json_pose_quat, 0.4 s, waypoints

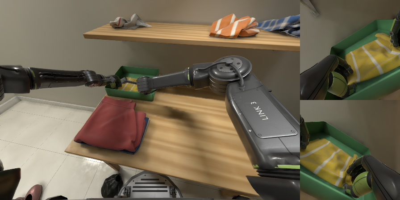R 614 45 37, 25 12 -96, 96 -18 23, 27, tips 15 26 125, 21 68 125, 4 67 125, -12 68 122, -28 71 109. L 645 216 33, 19 -20 -96, -96 18 -22, 27, tips 15 -26 124, 21 -68 126, 4 -68 125, -12 -68 122, -28 -70 109. Base. Head 0 46. Camera 104 2 472, 69 0 -72, 0 -100 0
{"right": {"position": [0.614, 0.045, 0.037], "rotation": [0.038, 0.755, 0.640, 0.136], "gripper": 0.027, "thumb": [0.015, 0.026, 0.125], "index": [0.021, 0.068, 0.125], "middle": [0.004, 0.067, 0.125], "ring": [-0.012, 0.068, 0.122], "little": [-0.028, 0.071, 0.109]}, "left": {"position": [0.645, 0.216, 0.033], "rotation": [0.009, -0.626, 0.767, -0.138], "gripper": 0.027, "thumb": [0.015, -0.026, 0.124], "index": [0.021, -0.068, 0.126], "middle": [0.004, -0.068, 0.125], "ring": [-0.012, -0.068, 0.122], "little": [-0.028, -0.070, 0.109]}, "base": [0.000, 0.000, 0.000], "head": [-0.001, 0.800]}

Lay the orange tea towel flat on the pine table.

{"right": {"position": [0.579, 0.048, 0.126], "rotation": [0.108, 0.739, 0.636, 0.195], "ring": [-0.012, 0.069, 0.122]}, "left": {"position": [0.611, 0.224, 0.123], "rotation": [0.071, -0.609, 0.762, -0.209], "gripper": 0.028, "thumb": [0.015, -0.025, 0.124], "middle": [0.004, -0.068, 0.126], "ring": [-0.013, -0.068, 0.122], "little": [-0.027, -0.070, 0.109]}}
